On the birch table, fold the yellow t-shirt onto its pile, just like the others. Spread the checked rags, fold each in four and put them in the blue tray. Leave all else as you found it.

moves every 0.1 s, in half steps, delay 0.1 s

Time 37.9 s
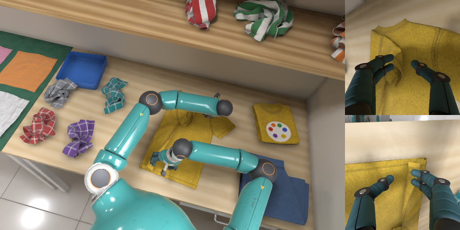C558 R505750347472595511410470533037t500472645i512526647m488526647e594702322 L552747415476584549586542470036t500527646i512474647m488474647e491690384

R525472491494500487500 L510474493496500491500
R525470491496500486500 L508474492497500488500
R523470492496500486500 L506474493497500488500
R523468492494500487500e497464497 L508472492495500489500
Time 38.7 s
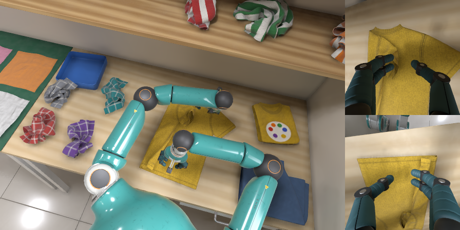C558 R517736342492600503406491534037t500472645i512526647m488526647e593687320 L556735411491590543591525467036t500527646i512474647m488474647e486683385

R523468492495500489500 L506472493498500490500
R522470495495500489500 L504474494497500493500
R514480496 L503484497498500494500
hold
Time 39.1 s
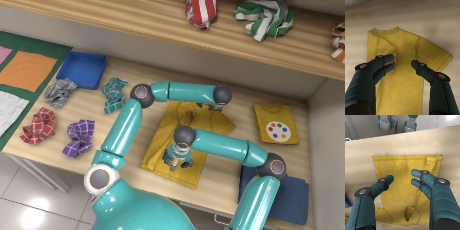C558 R521729341499600500406499534037t500472645i512526647m488526647e592682319 L557729410497591541593518467036t500527646i512474647m488474647e484681385

hold
hold
R486508504500500496500 L488506507492500497500
R475514509499500492500 L477512512482500493500
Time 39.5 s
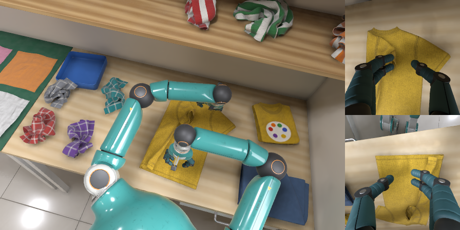C558 R521730341500600500406500534037t500472645i512526647m488526647e591682319 L556729410498592539593516467036t500527646i512474647m488474647e482681386

R468516512496500491500 L470514517478500490500
R468516512496500491500 L473514518478500490500
R470516511498500490500 L474516516478502490500
R470516511498500490500 L474518516478500490500
